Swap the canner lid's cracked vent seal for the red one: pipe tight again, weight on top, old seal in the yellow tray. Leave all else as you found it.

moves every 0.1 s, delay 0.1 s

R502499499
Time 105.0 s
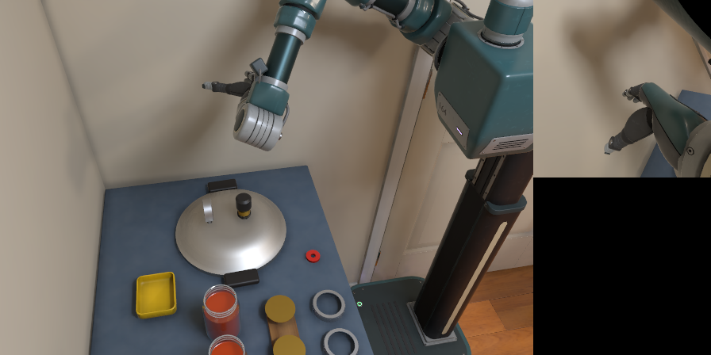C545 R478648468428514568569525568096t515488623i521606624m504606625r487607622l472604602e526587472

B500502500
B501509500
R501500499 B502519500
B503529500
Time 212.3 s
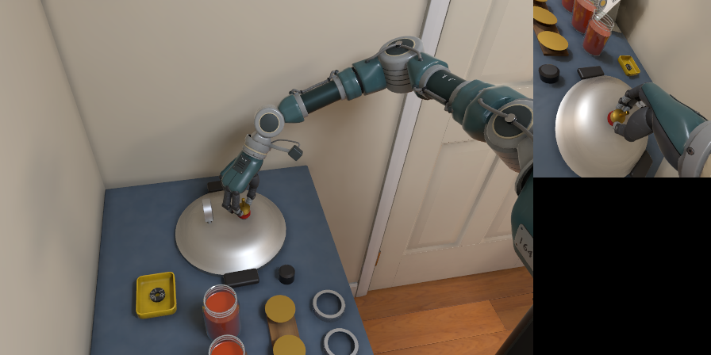C545 R485722445501600498422499437021t514528624i524565625m506563624r490543556l478542551e575641479

R502500499500529500500
R502501499500527500500
R502501499500526500500
R502501498500526500500
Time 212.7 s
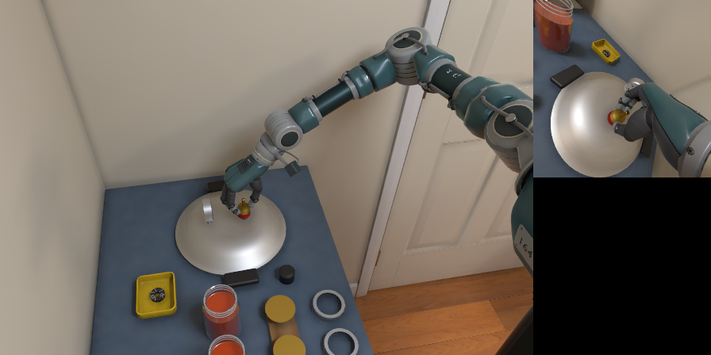C545 R485722445500600498406499467021t514528624i524565625m506563624r490543556l478542551e577638481

R502501498500529499500
R502501498500533499500
R502501499500535499500
R501501499501541499500
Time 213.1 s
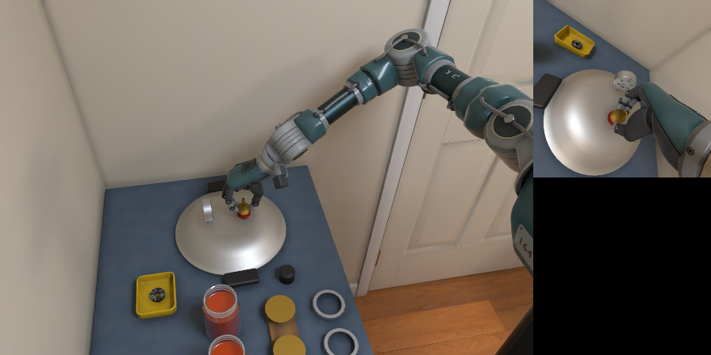C545 R485722445499600498400499509021t514528624i524565625m506563624r490543556l478542551e577639480

R501502499501550499500t504518495e477519488
R501502499500557499500
R501501499500559499500
R501502499500559498500
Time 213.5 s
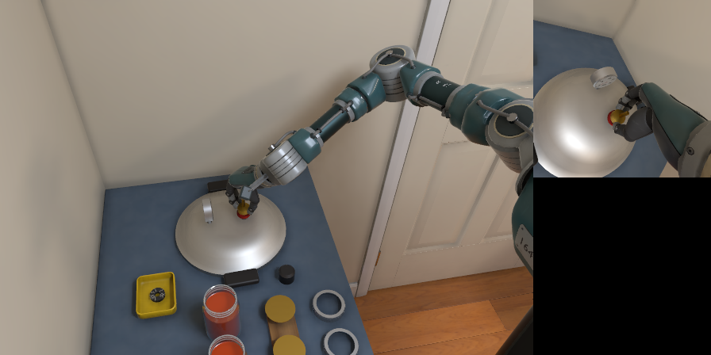C545 R485721445498600499431500572021t514527624i524564625m506563624r490543556l478542551e569646476

R501502499500559498500
R501502499500559498500
R502502499499559498500e467520465
R502502498499545498500t506519495
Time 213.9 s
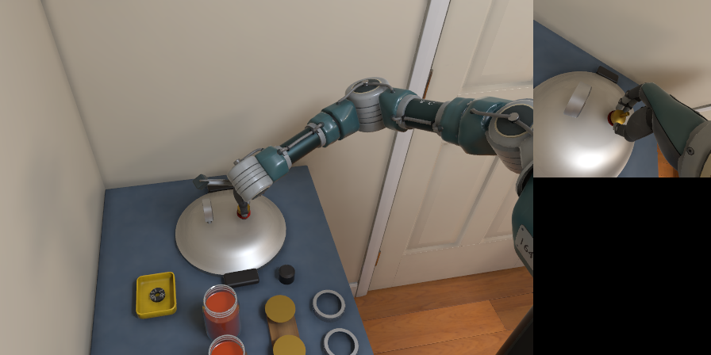C545 R485722445499600500507500600021t513527624i524563625m506563624r490543556l478542551e555658463

R502501498500522498500
hold
hold
R501499499500500500500
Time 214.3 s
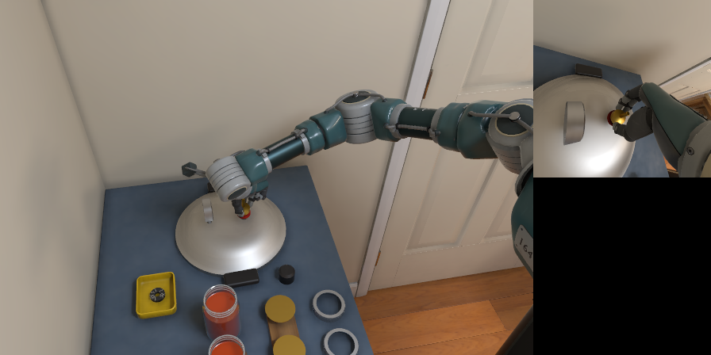C545 R485722445499600500536500593021t514527624i524563625m506563624r490543556l478542551e549661457

hold
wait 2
Rt506520494
R501500499499498499500t503511498i499495499m500496499
R501501499499495499500t500501500i500499500m500499500
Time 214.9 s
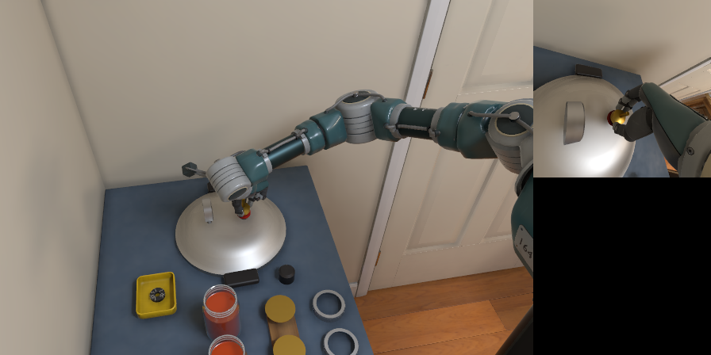C545 R485722445499600501536500593021t514527624i524564625m506563624r490543556l478542551e549661457

R501502499499483499500t500499500i500501500m500501500
R501502499500464499500t500499500i500501500m500502500
R501501499500449500500t500498500i500502500m500502500
R502499499500443500500t500498500i500503500m500502500
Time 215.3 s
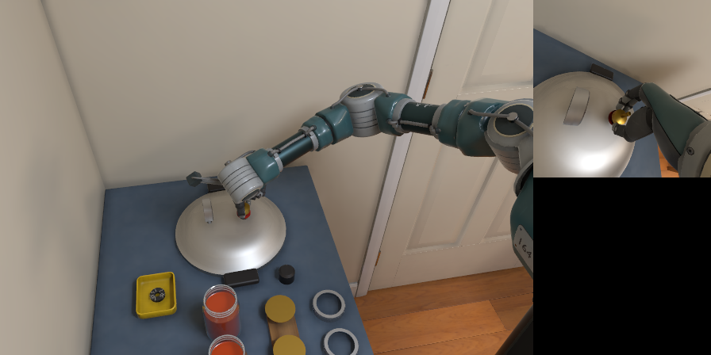C545 R485722445500600500501500600026t514524624i524565625m506565625r490543556l478542551e553659461

R503498499500442500500t500493500i500508500m500509500r500499502l500499501
R502499499500443500500t500492500i500510500m500511500r500498506l500498505e534470529
R502499499500443500500t501494500m501509500r500499504l500499504
R501499499500442500500i500504500r500497504l501499506
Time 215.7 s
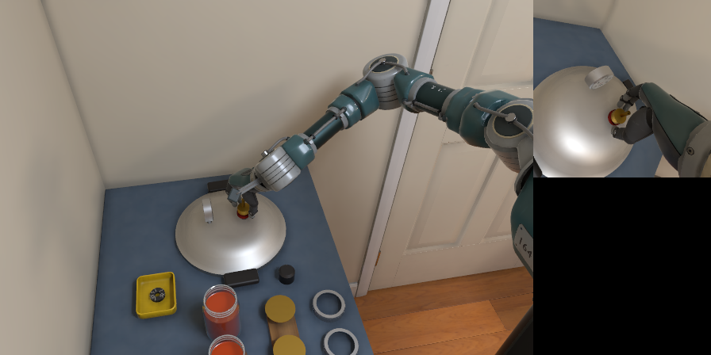C545 R485722445501600500428500569042t514517624i524574625m506575625r490542560l478540554e566650473

R502499499500447500500i500502500r500498504
R501498500499456501500l501499504
R501498499499464501500l500500502
R500499500499467501500r500500502l500500501
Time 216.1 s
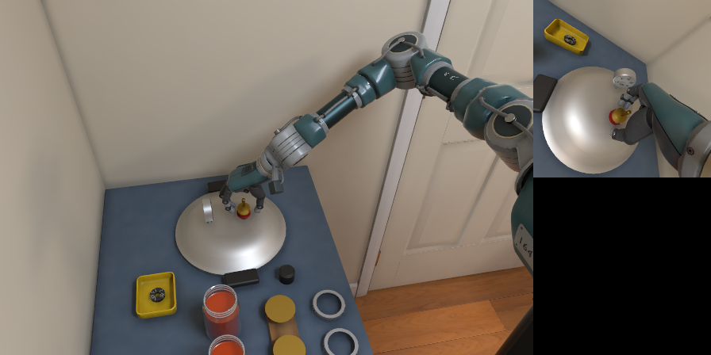C545 R485722444501600501400501506046t515516624i524577625m507577625r490539564l479539559e576641480

R500499500499470500500r500501501
R500499501499472500500r500501501
R500498499500473501500
R501498499500472501500
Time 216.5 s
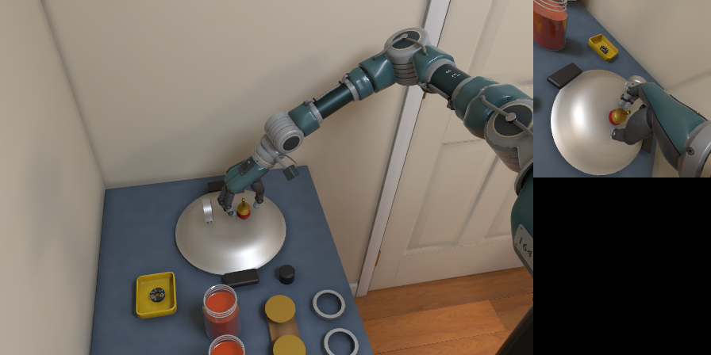C545 R485723445501600500407501464046t515516624i524577625m507577625r490540566l479539559e577639480

R501499498500470501500
R501499498500467500500e487507494
R501499498500465500500
R500498498500461501500
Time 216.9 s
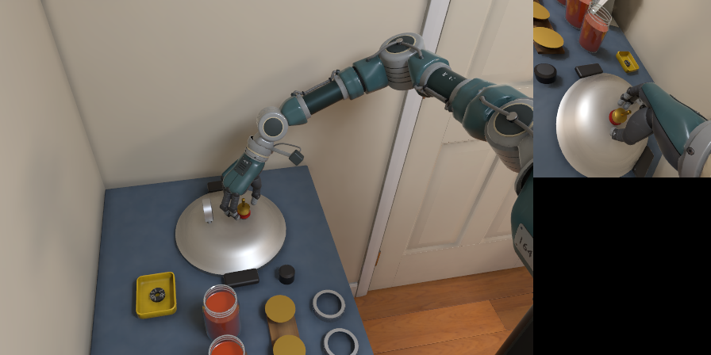C545 R485722445501600501431501428046t515516624i524577625m507577625r490540566l479539559e574641479

R502500498500452501500
R502499499500445501500e459521474
R501499499500443500500
R501499499501442500500
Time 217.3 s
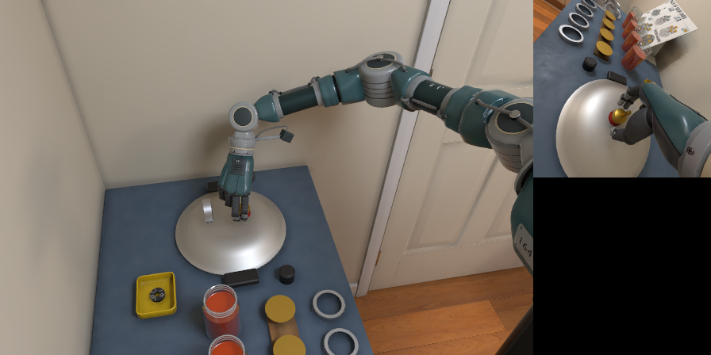C545 R485722445500600500493500400046t515516624i524577625m507577625r490540566l479539559e563648472

R502500499502442500500
R502499499502442500500e456502456
R502499499502442500500
R502498500502453500500
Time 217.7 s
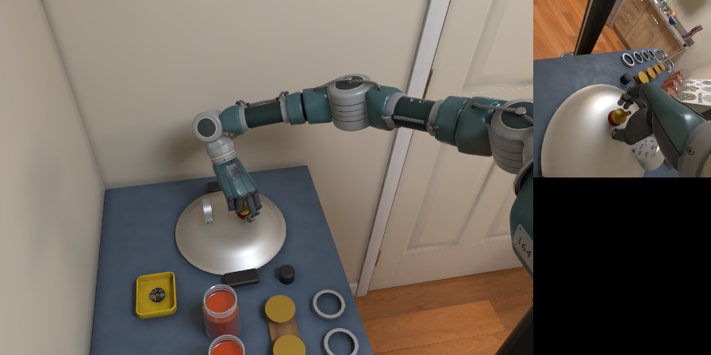C545 R485723444499600499569500427046t515516624i524577625m507577625r490540566l479539559e545652456

R502499500502474499500
hold
R502499500501499500500
hold
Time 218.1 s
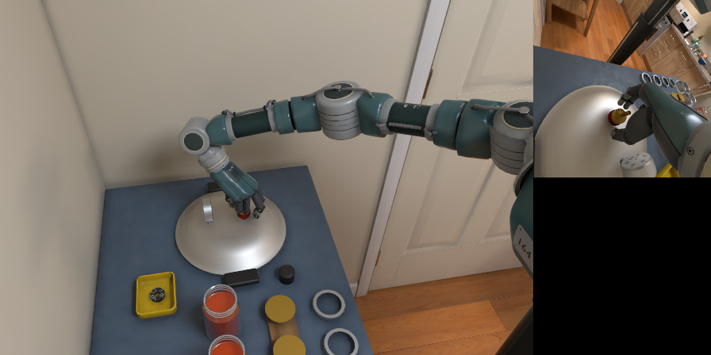C545 R485723444500600500589500454046t515516624i524577625m507577625r490540566l479539559e538651449

R502499499
Rt500505500i500496500m500495500
Rt500511500i500490500m500490500
Rt500512500i500489500m500489500
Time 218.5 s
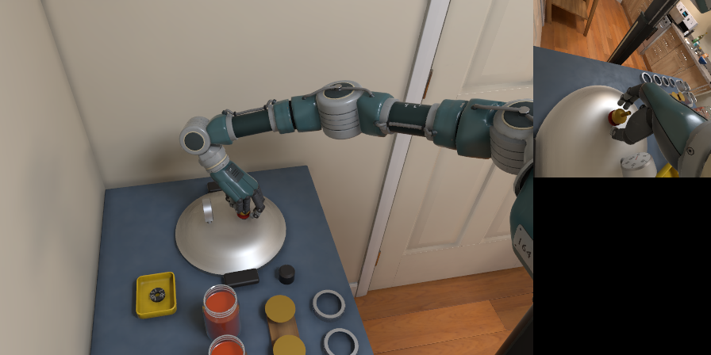C545 R485722445500600500589500453041t515518624i524575625m507575625r490540566l479539559e538651449

Rt500501500i500498500m500499500
Rt500506498i500498499m500497499r500500499l500500499
Rt501514496i499494499m499493498r500500497l500500497
Rt502521494i499490498m499489497l501500497
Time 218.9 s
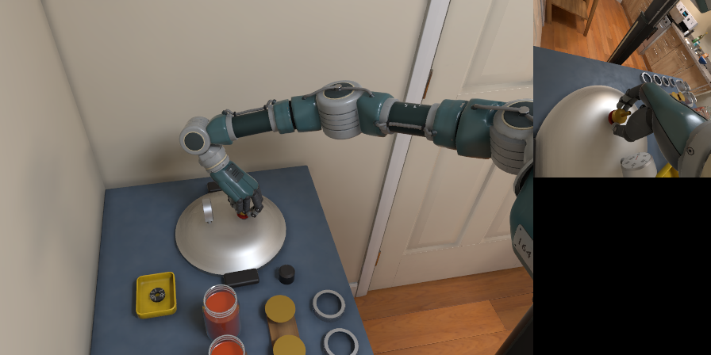C545 R485723445500600500589500453026t515526624i524568625m506568625r490540565l479539559e538651449

Rr500500497
R502499499500510500500i499492498r500500497l501501498
R502499499500532500500l500500498
R502499499500551500500t501518495r500500497l500500498e525500528
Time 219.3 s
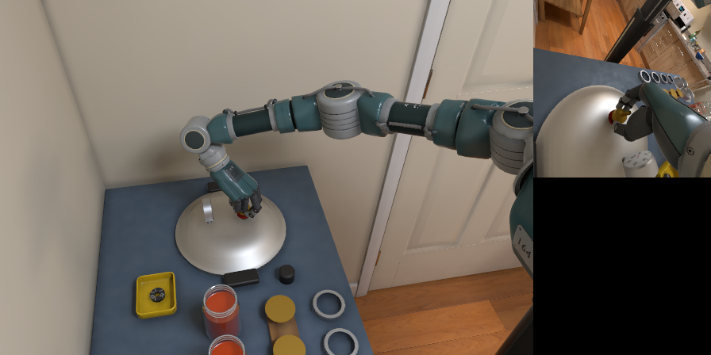C545 R485723445500600500583500445022t515528624i524566625m506565625r490540561l479540555e539651449

R502498499500558500500r500500497l500500498
R502498499499558500500
R502498499499558501500r500501498l500501498
R501498499499559501500e546486536
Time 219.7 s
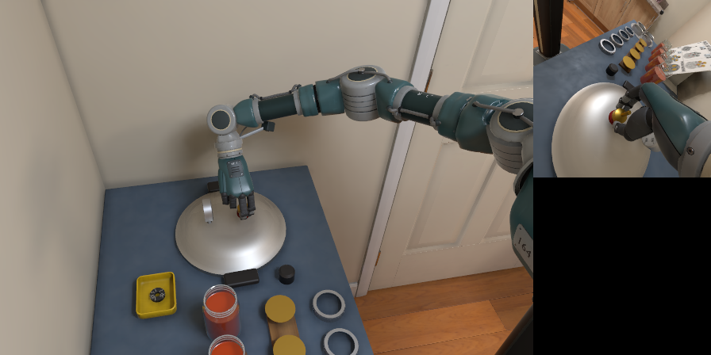C545 R485723445501600501517501402022t515529624i524566625m506566625r491540558l479540553e552651464

R501498499499559500500
R501498498499555500500r499501499l500501499
R501498499500545501500
R501499499500537501500
